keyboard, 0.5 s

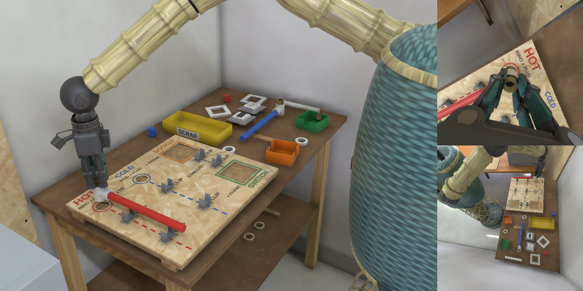R -331 611 905, 0 100 0, -17 0 99, 22. Base. Camera 739, -2 50 87, 100 3 0

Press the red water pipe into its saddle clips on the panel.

> f16 x21
